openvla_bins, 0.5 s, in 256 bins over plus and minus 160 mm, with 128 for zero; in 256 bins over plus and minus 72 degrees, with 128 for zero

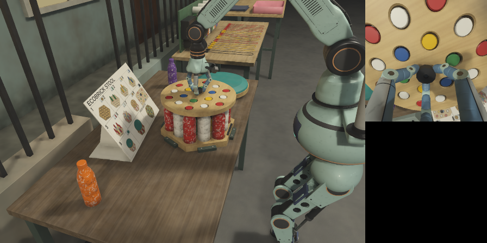R 67 -138 1173, 4 84 54, -96 19 -23, 33, tips 0 -24 147, 21 12 146, -22 12 147. Base. Camera 724, -4 -84 -54

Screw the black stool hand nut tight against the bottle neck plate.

128 128 128 132 211 181 32 128 128 128 128 128 128 127 127 129 128 128 128
